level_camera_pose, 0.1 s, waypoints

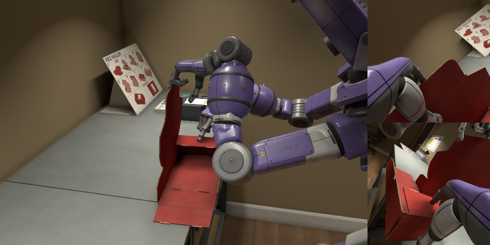R 85 518 1125, -25 92 -30, -59 -39 -70, 62, tips 15 -5 125, 15 100 125, 6 44 74, -10 40 66. L -7 312 1018, -34 92 21, 78 40 -48, 39, tips 15 -10 124, 15 -84 126, 6 -44 75, -10 -40 66. Base. Camera 1385, 0 37 93, 100 0 0
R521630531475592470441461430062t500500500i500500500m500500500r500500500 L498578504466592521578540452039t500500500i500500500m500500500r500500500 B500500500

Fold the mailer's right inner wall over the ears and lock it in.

R519630532478591465453459422050t500507501i500490502m500500496r500500496 L498578505467592520579539452039t500499500
